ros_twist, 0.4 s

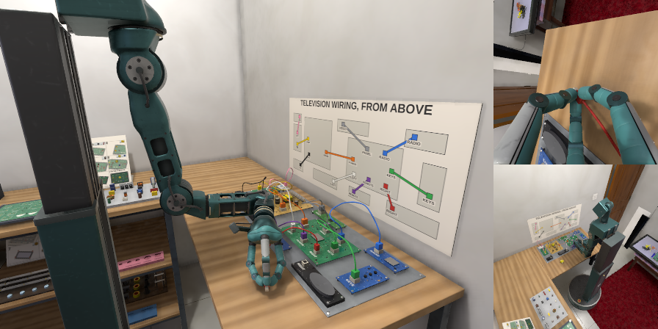R 302 -258 839, -33 -65 -68, 32 60 -73, 5, tips 0 -7 151, 11 7 151, -11 6 151. Base. Camera 53 -727 1294, 39 87 -28, 90 -42 -5

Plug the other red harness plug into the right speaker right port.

twist: {linear: {x: 0.042, y: 0.002, z: 0.099}, angular: {x: 0.80, y: -0.38, z: 0.01}}
gripper: {position: 0.019}
thumb: {thumb_x: 0.000, thumb_y: 0.000, thumb_z: 0.000}
index: {index_x: 0.000, index_y: 0.000, index_z: 0.000}
middle: {middle_x: 0.000, middle_y: 0.000, middle_z: 0.000}
cmd_vel: {linear: {x: 0.000, y: 0.000}, angular: {z: 0.000}}
